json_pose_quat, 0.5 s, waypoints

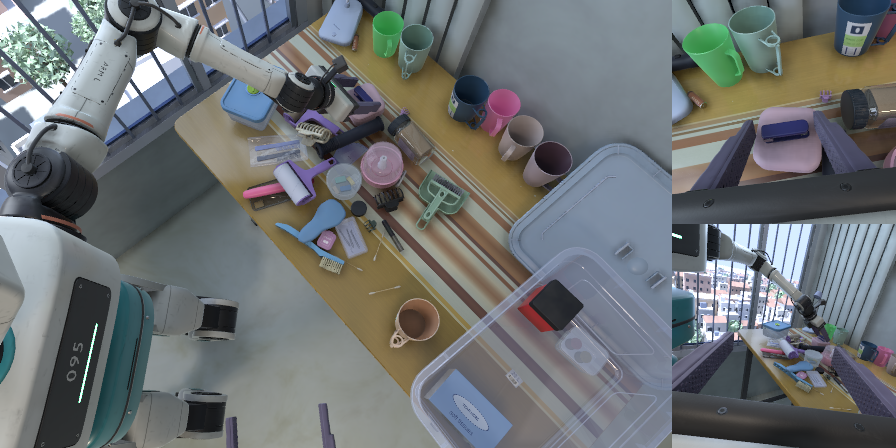R 393 -66 264, -20 98 -7, 98 20 5, 128. L 508 646 68, 55 49 -68, 66 -75 -1, 76. Camera 473 9 986, -1 31 -95, 100 6 0
{"right": {"position": [0.393, -0.066, 0.264], "rotation": [0.515, -0.448, -0.578, -0.447], "gripper": 0.128}, "left": {"position": [0.508, 0.646, 0.068], "rotation": [0.145, -0.858, -0.322, -0.373], "gripper": 0.076}}

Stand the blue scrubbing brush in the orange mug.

{"right": {"position": [0.392, -0.066, 0.264]}, "left": {"position": [0.482, 0.592, 0.120], "rotation": [0.108, -0.888, -0.232, -0.381], "gripper": 0.071}}
